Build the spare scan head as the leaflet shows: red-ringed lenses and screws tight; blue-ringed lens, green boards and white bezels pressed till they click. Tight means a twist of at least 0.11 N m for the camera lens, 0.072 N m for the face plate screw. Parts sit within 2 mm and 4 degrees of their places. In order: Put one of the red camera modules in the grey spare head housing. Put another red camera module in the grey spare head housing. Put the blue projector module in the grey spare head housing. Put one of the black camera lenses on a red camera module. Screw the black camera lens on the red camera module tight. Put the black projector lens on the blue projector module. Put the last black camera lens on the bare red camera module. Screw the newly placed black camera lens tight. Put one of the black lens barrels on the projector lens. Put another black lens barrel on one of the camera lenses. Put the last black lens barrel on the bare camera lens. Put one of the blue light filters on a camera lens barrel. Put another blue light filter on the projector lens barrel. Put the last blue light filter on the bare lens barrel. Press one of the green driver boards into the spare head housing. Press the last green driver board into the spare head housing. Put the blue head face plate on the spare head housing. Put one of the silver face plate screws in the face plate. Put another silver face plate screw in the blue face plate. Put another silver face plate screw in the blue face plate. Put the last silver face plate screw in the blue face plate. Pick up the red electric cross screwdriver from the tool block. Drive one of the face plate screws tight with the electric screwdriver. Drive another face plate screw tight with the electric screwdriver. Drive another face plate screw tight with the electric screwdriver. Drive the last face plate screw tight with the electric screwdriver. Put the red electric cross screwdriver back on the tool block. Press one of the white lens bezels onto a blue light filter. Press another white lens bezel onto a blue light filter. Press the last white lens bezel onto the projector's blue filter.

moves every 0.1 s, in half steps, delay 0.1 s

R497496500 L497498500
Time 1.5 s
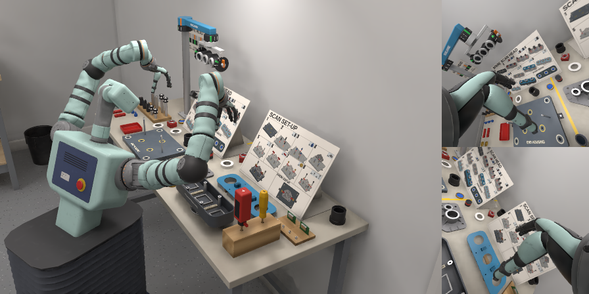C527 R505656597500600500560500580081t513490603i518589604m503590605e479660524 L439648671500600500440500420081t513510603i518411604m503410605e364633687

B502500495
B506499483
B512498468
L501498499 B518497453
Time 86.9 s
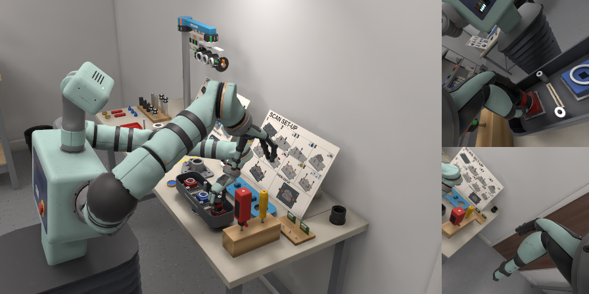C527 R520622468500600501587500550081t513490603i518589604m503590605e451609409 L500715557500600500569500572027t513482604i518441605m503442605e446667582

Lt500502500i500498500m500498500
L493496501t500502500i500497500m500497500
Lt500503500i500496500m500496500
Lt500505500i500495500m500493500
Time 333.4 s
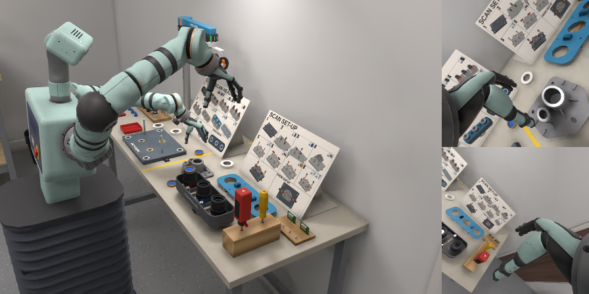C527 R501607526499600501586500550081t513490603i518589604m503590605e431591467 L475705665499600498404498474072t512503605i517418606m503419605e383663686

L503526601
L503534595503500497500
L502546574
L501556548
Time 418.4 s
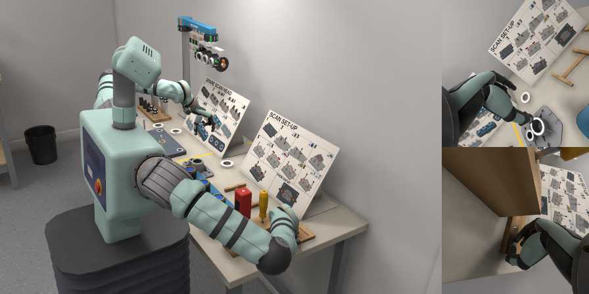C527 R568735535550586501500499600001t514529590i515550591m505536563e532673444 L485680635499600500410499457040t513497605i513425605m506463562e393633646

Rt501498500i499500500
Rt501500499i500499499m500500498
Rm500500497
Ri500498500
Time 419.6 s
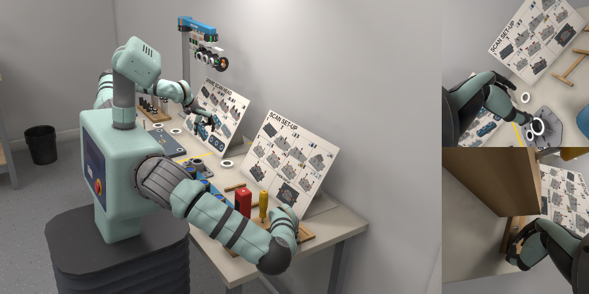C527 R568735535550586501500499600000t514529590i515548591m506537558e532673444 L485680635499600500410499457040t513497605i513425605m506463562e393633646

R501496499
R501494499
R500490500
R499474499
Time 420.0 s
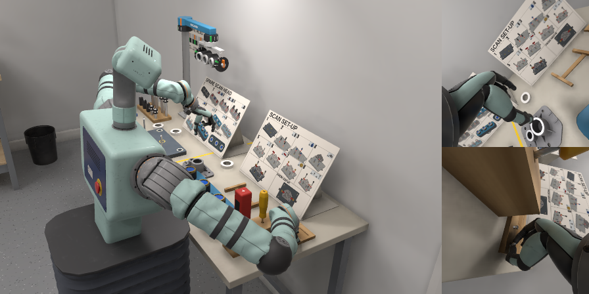C527 R569735535550586501500500600000t514529590i515548591m506536558e532673444 L485680635499600500410499457040t513497605i513425605m506463562e393633646

R499456499
R499432499
R499414499
R497408500
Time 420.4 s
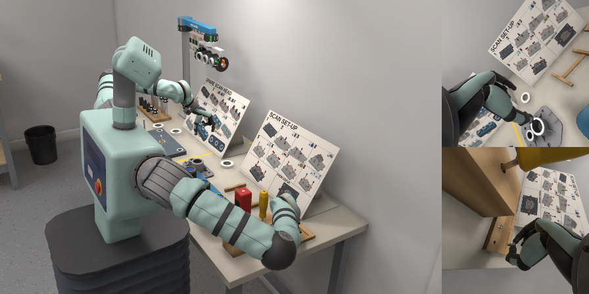C527 R569723535551586501500499600000t514529590i515548591m506536558e534668442 L485680635499600500410499457040t513497605i513425605m506463562e392633646

R499406499
R499414499
R499426499
R499442499
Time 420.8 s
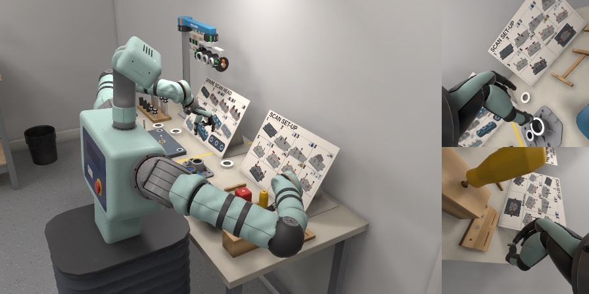C527 R569704535551586501500500600000t514529590i515548591m506536558e537656440 L485680635499600500410499457040t513497605i513425605m506463562e392633646

R499460499
R500478500
hold
hold
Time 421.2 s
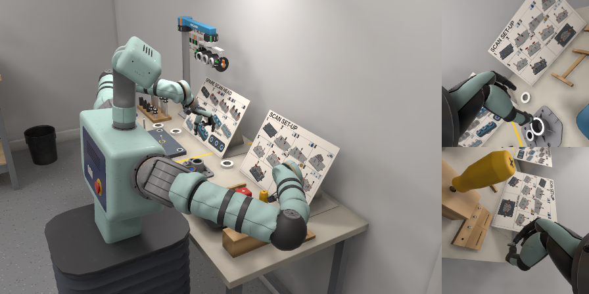C527 R569697535550586500500500600000t514529590i515548591m506536558e538651440 L485680635499600500410499457040t513497605i513425605m506463562e392633646

hold
R499492499 L497490497
R497476497e497482503 L497476497501500499500e500488500
R496458498e493468501 L497460497e500474497
R496448498e491462502 L496450498e500464497
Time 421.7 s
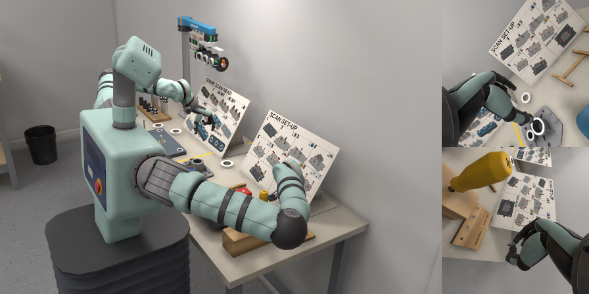C527 R569695535550586500500500600000t514529590i515548591m506536558e538649440 L485678634500600500410500457040t513497605i513425605m506463562e392631645

R497450497e493464504 L496450498e503464497
R499456499e494466505 L499454499e504466499
R500468500e494472505 L501466499e504470499
Re494482505 L501482501e504480499
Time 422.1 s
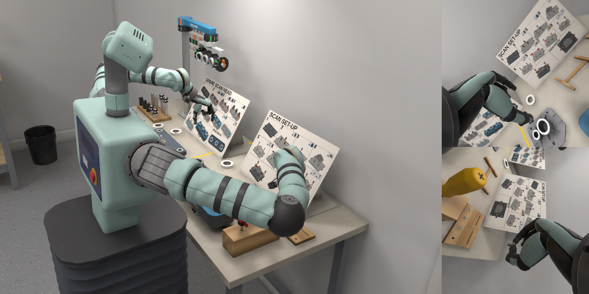C527 R568684535550586501499500600000t514529590i515548591m506536558e536640440 L485667634500600501410500457040t513497605i513425605m506463562e392623645

L500496500
hold
hold
L499494499500500500500
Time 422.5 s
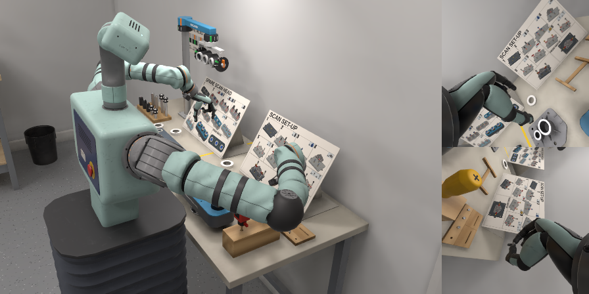C527 R569683535550586500499500600000t514529590i515548591m506536558e535638440 L485666634500600501410500457040t513497605i513425605m506463562e392620645

hold
B500503500
B500511500
B500521500
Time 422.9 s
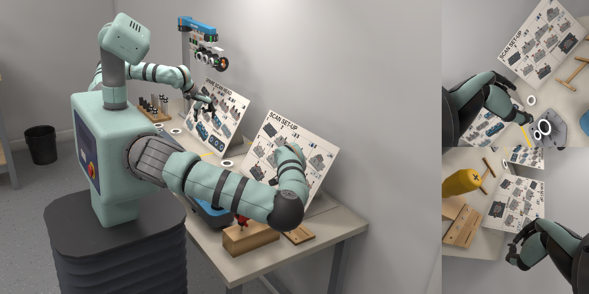C527 R569682535550586501500500600000t514529590i515548591m506536558e535638441 L485665634500600501410500457040t513497605i513425605m506463562e392620645

B500531500
B500540500
B500548500
B500555500
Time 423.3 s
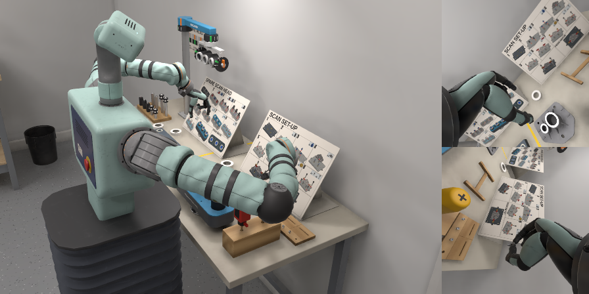C527 R562682547550586501500499600000t514529590i515548591m506536558e529638452 L479665645499600501410500457040t513497605i513425605m506463562e385620656

B500560500
B500563501
B500565501
Ri501497499 B500565500
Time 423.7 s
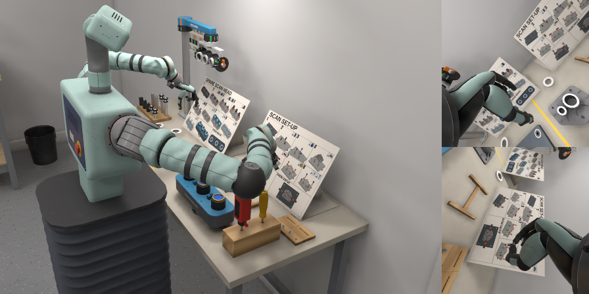C527 R549682570550586501499500600000t514529590i515548591m506536558e515638475 L465665669500600501410500457040t513497605i513425605m506463562e372620679

B500563500
B500560500
B500555500
B501547500
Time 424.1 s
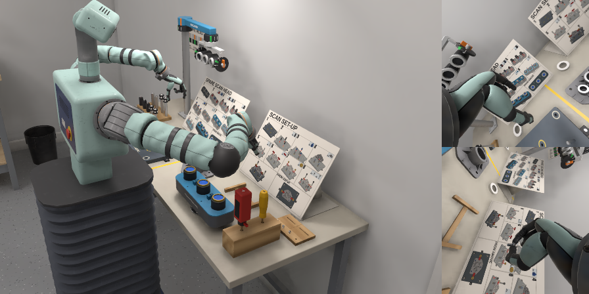C527 R534682595551586500499500600000t514529590i516547591m505536558e501638499 L450666694500600500410500457040t513497605i513425605m506463562e358620703

B501539500
B500530500
B500520500
B500510500
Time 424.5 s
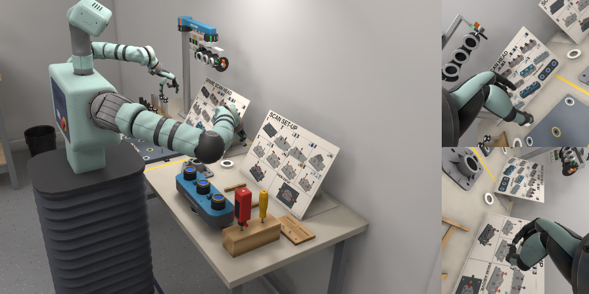C527 R525682611551586500499500600000t514529590i516547591m505536558e492638514 L442666710500600500410500457040t513497605i513425605m506463562e349620719

hold
hold
hold
Rt502502499i500498499
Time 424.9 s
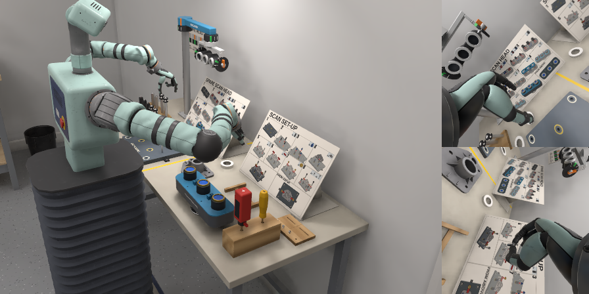C527 R524682612550586501499500600000t514529590i516547591m505536558e491638517 L441665711500600501410500457040t513497605i513425605m506463562e348620721

hold
hold
hold
hold
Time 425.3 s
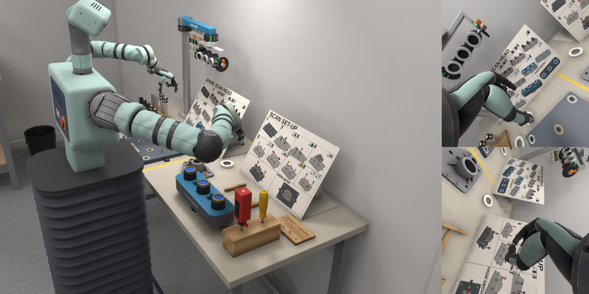C527 R524682612550586501499500600000t516529590i516547591m505536558e491638517 L440665711500600500410500457040t513497605i513425605m506463562e347620721

R485502489500496508500
R467508484499492517500
R444514475499490520500
R426522467500490521500
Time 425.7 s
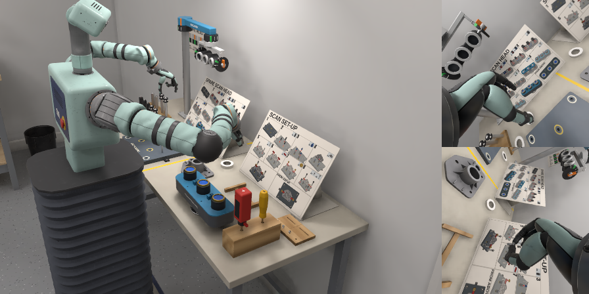C527 R521683611545589502496500600000t516529590i516547591m505536558e490637515 L441665711500600500410500457040t513497605i513425605m506463562e347620721

R419526465499490520500t499502500
R418528467498490521500
R419530465498490521500
R421532467498490521500
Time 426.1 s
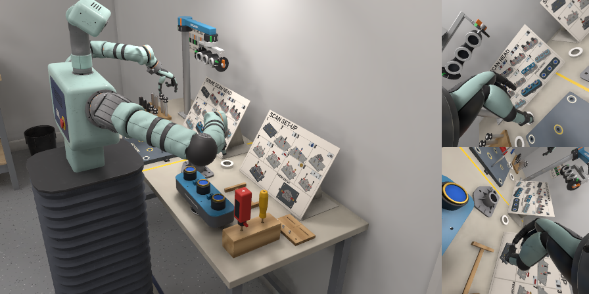C527 R503690603531595504489500599000t515529591i516547591m505536558e487636507 L440665711500600500410500457040t513497605i513425605m506463562e347620721

R419530465496490522500
R418526467496490522500
R419530468498490521500
R426540470496488520500
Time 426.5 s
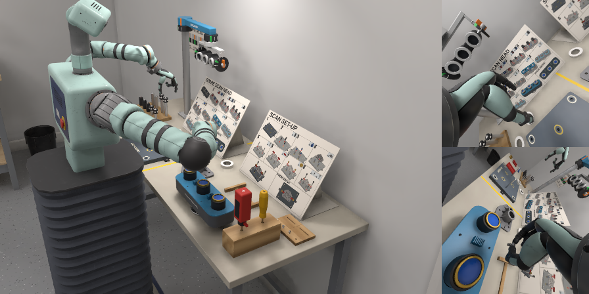C527 R485697596515599503482500598000t515529591i516547591m505536558e483636501 L441665711500600500410500457040t513497605i513425605m506463562e348620721

R447552478495490518500
R469556487496492517500
R486548494
R494534497
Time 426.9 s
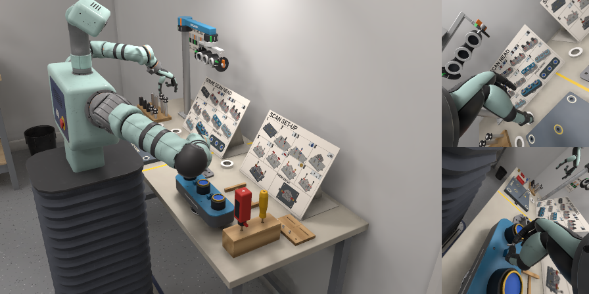C527 R473708591501600501474499597000t515529591i516547591m505536558e481640500 L440665711500600500410500457040t513497605i513425605m506463562e348620721

R499516499499500501500
hold
hold
hold
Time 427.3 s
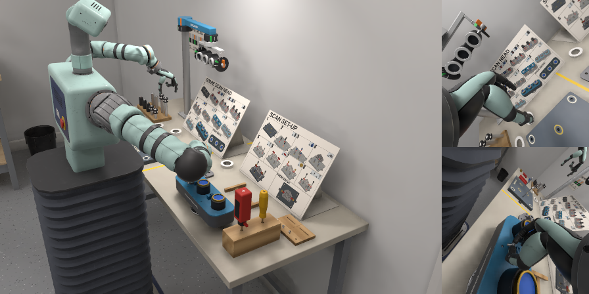C527 R473713590500600500474500597000t515529591i516547591m505536558e480643500 L441665711500600500410500457040t513497605i513425605m506463562e348620721

R502502493
R503506489
R502506493
R499506499
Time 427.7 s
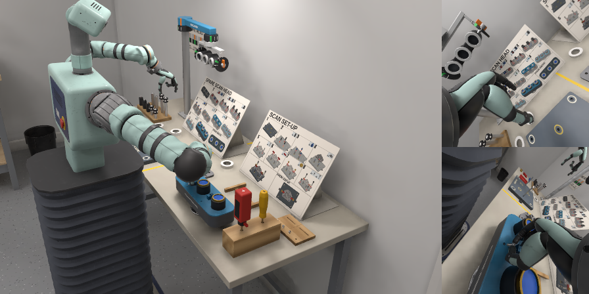C527 R474714589499600500474500597000t515529591i516547591m505536558e480643500 L441665711500600500410500457040t513497605i513425605m506463562e348620721

R496504501
R496502501
R496502501t500503498
R496500501
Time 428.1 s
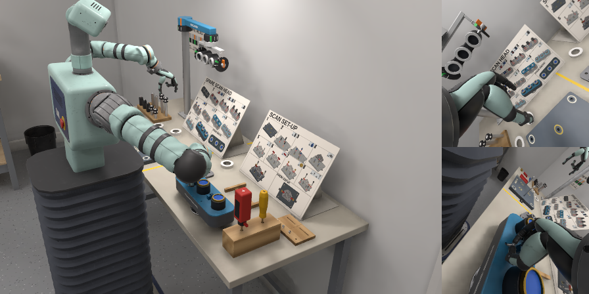C527 R473716589500600500474500597000t515529591i516547591m505536558e480644500 L441665711500600500410500457040t513497605i513425605m506463562e348620721

R496500501
hold
R497502500
hold
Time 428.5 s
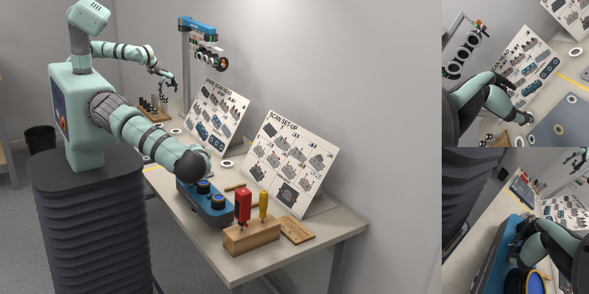C527 R473716590500600500474500597000t515529590i516547591m505536558e480645500 L441665711500600501410500457040t513497605i513425605m506463562e348620721

R494500500
R493498498
R493498495
R493498495
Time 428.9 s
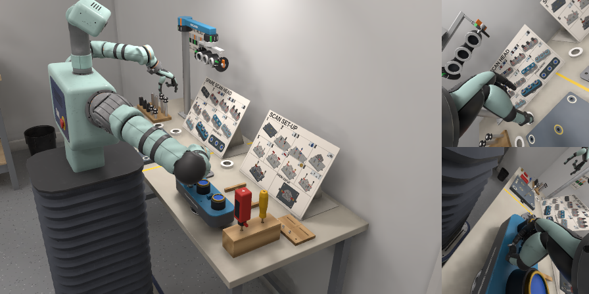C527 R472717590500600500474500597000t515529590i516547591m505536558e480646500 L441665711500600500410500457040t513497605i513425605m506463562e348620721

R492498497
R493496498
hold
R500498500
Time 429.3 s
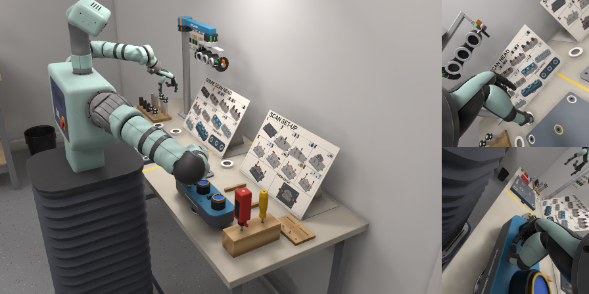C527 R471717589500600500474500597000t515529590i516547591m505536558e479646500 L441665711500600500410500457040t513497605i513425605m506463562e348620721

hold
R501500499
hold
hold
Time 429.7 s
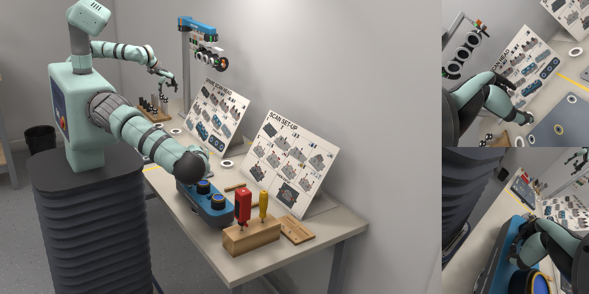C527 R471717589500600500474500597000t515530590i516547591m505536558e479646500 L441665711500600500410500457040t513497605i513425605m506463562e348620721

hold
Rt500501500i500499500
Rt500500501i500499500
Rt500499500i500501500
Rt500498500i500502500
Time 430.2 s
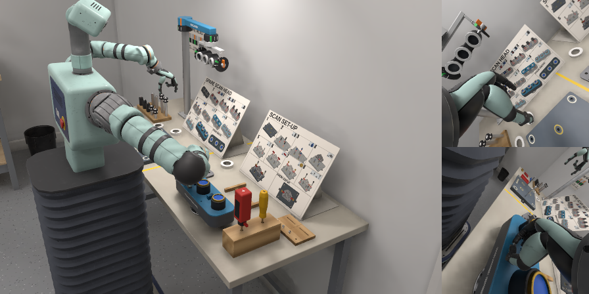C527 R471717589500600500474500597000t515529591i516547592m505536558e479646500 L441665711500600500410500457040t513497605i513425605m506463562e348620721

Rt500497499i500503499
Rt500497500i500503500
Rt500496500i499505500m500500502
Rt500498500m500500503
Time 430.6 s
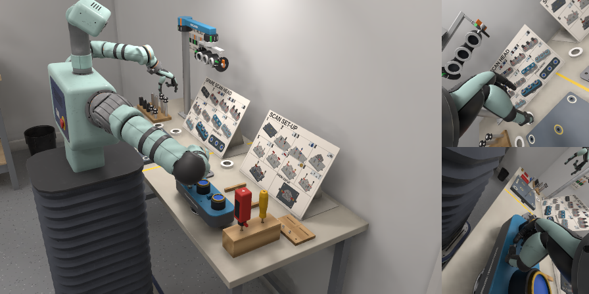C527 R471717589500600500474500597004t515527590i516550591m505536558e479646500 L441665711500600500410500457040t513497605i513425605m506463562e348620721

Ri499503500m500500504
hold
Ri500502500
hold
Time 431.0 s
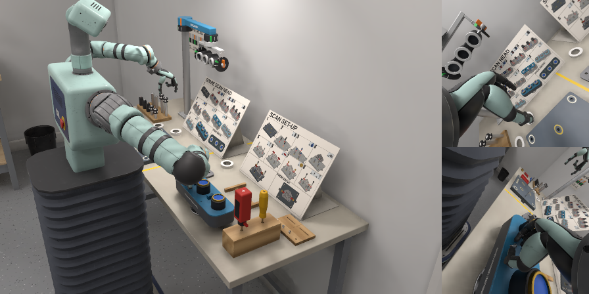C527 R471717589500600500474500597008t515525590i515554592m505536561e479646500 L441665711500600500410500457040t513497605i513425605m506463562e348620721

hold
hold
R499486499i499500500
R499464499
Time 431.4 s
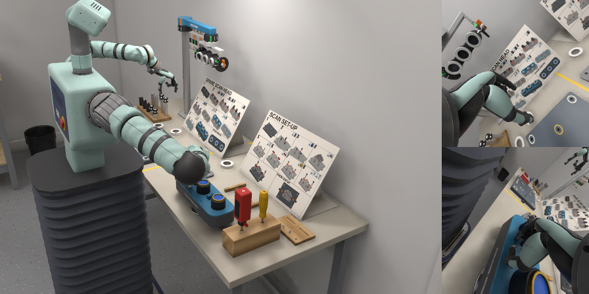C527 R471717589500600500474500597009t515525590i515555592m505536562e479646500 L441665711500600500410500457040t513497605i513425605m506463562e348620721

R508442485
R520426463500502500500
R533420448500514497500
R546424441500536494500i500499500
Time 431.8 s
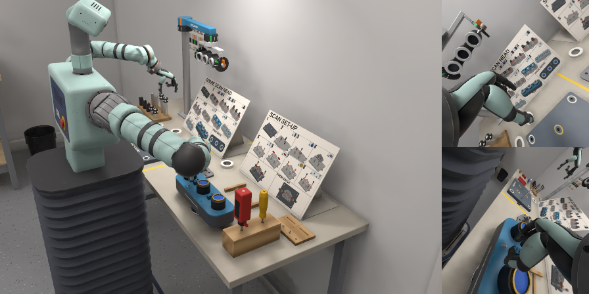C527 R474706586500600500475500597009t515524590i514555592m505536562e479635496 L441665711500600500410500457040t513497605i513425605m506463562e348620721

R562434443502550493500
R573446449502554493500
R584458458499556493500
R595470467498556491500
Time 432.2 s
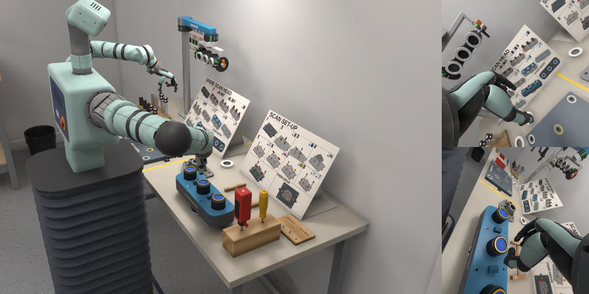C527 R487691574505600500508500600008t515524590i515554592m505536562e470615487 L440665711500600501410500457040t513497605i513425605m506463562e348620721

R600484473498554491500
R603496479498552491500
R604506481496550493500
R603514482496550493500
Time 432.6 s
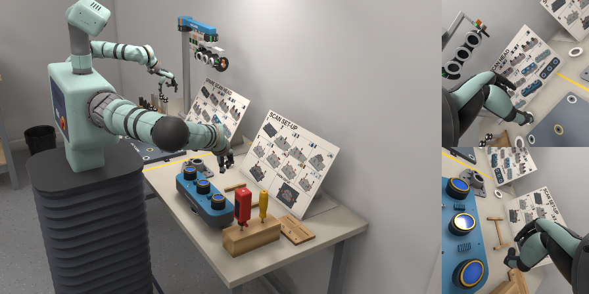C527 R510688568509599495548500588008t515524590i515554592m505536562e470614487 L441665711500600500410500457040t513497605i513425605m506463562e348620721

R599522480495550491500
R597532476493552493500
R592542473492554494500
R583552470490554492500
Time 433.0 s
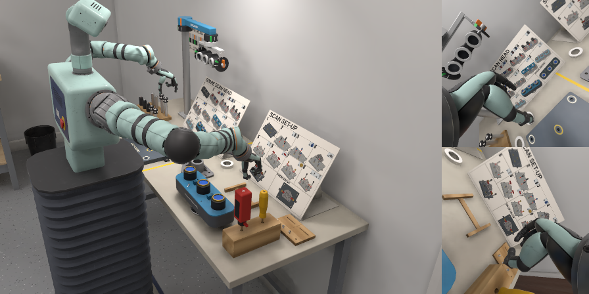C527 R532693563509599488578500563008t515524590i515554592m505536562e477626492 L441665711500600501410500457040t513497605i513425605m506463562e348620721

R572566469490556492500
R559578470490558495500
R544584476490554495500
R523584487492548497500
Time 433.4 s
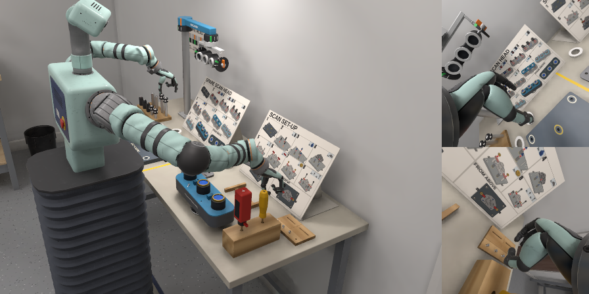C527 R549708556504598479597501525008t515524590i515554592m505536562e483641502 L441665711500600501410500457040t513497605i513425605m506463562e348620721

R509572495493534498500e510552553
R500552497494516497500
R497530500497504497500
R497512500
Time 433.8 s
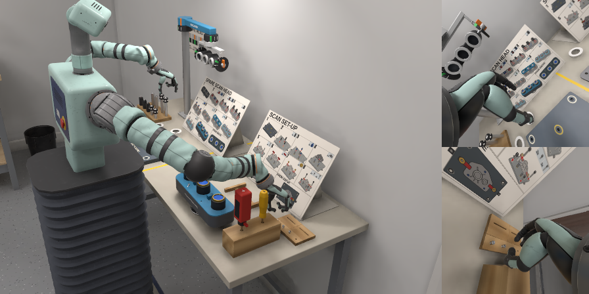C527 R553723554499597474600500499008t515524590i515554592m505536562e485652513 L441665711500600501410500457040t513497605i513425605m506463562e348620721

hold
hold
R497498500
hold
R497500500
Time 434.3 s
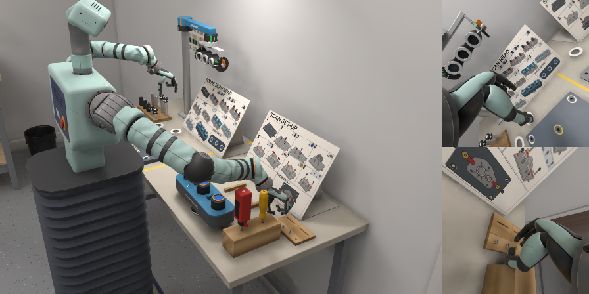C527 R553725554500596474600500499008t515524590i515554592m505536562e485653513 L441665711500600500410500457040t513497605i513425605m506463562e348620721

R498508504489500500500
R500518508476500500500
R502530514469500501500
R502538514466500501500
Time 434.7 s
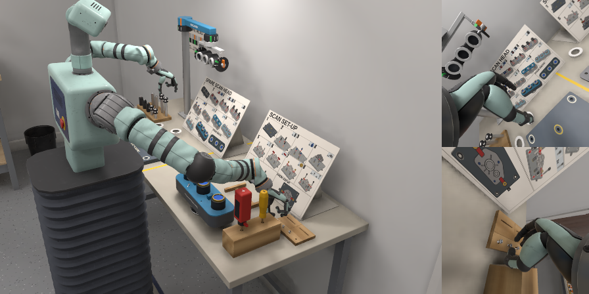C527 R553729555500593462600500499008t515524590i515554592m505536562e485656518 L441665711500600501410500457040t513497605i513425605m506463562e348620721

R501530510477500499500
R498518504
R496508498
hold
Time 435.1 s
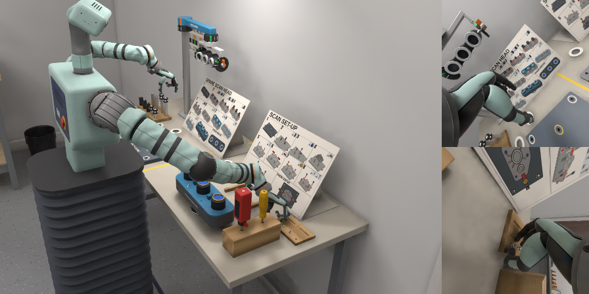C527 R554735557499587450600500499008t515524590i515554592m505536562e486661529 L441665711500600500410500457040t513497605i513425605m506463562e348620721

hold
hold
R500498500t500502500i500497500
R503498500t500504500i500495500
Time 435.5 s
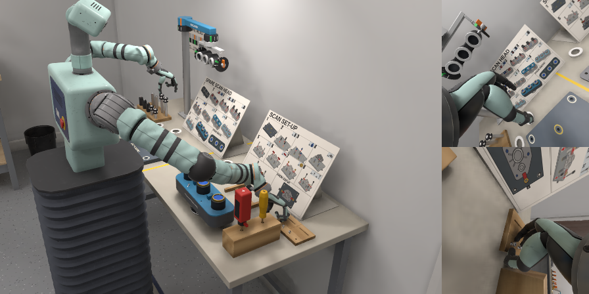C527 R553735557500587450600500499008t515524590i515554591m505536562e486661529 L441665711500600500410500457040t513497605i513425605m506463562e347620721

hold
Rt500503500i501495500
hold
Rt500502500
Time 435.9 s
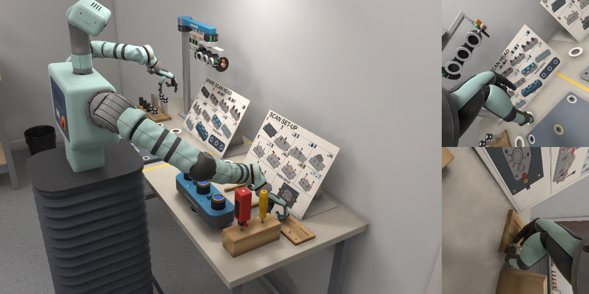C527 R554735557500587450600500499002t515528590i515549591m505536562e486661529 L441665711500600500410500457040t513497605i513425605m506463562e348620721

Rt500502500
Rt500499500
Rt500500499i500498499m500500498
Rt500501499i500497499
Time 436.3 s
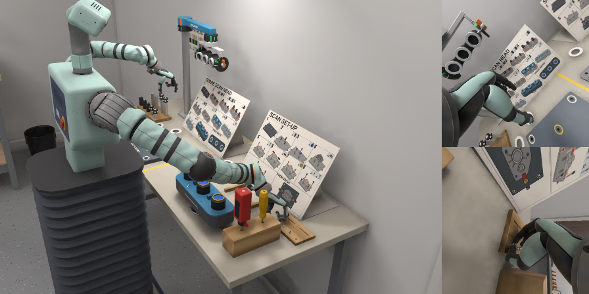C527 R554735557500587450600500499001t515529590i516548591m505536562e486661529 L441665711500600500410500457040t513497605i513425605m506463562e348620721

Rm500500497
hold
Rm500500498
R499498499
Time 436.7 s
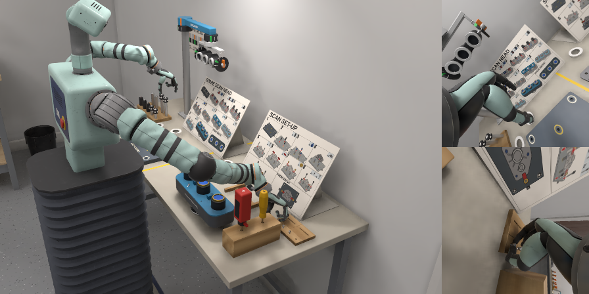C527 R554735557500587450600500499001t514529590i516547591m506537559e486661529 L441665711500600500410500457040t513497605i513425605m506463562e348620721

hold
Rm500500499
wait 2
R499496499
R499494499
R499492499
